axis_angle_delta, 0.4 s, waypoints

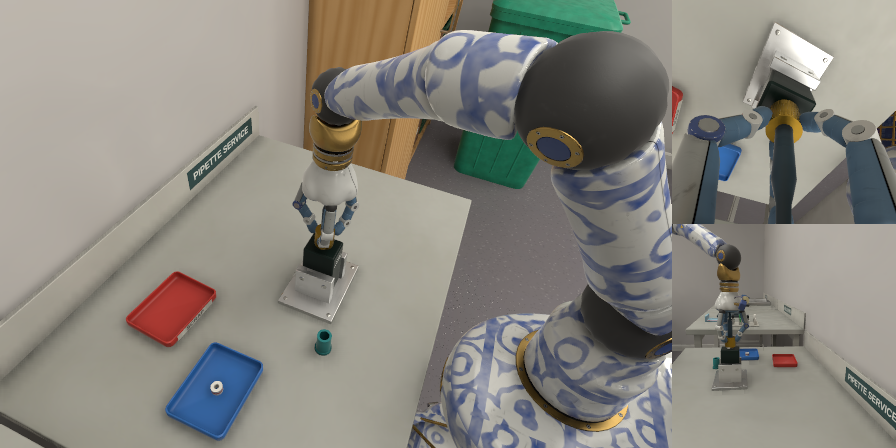R 492 -70 912, 0 1 -100, -100 5 0, 27, tips 0 -21 146, 14 16 145, -22 5 146. Base. Camera 319 432 1433, 21 -69 -69, -92 -37 9

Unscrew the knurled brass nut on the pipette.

position: -0.1 0.0 0.2; rotation: 0.00 -0.01 1.00 50.1; gripper: 1.1; thumb: 0.0 2.5 -1.4; index: -2.1 -2.5 -1.8; middle: 3.5 -0.8 -2.1
base: 0.0 0.0 0.0
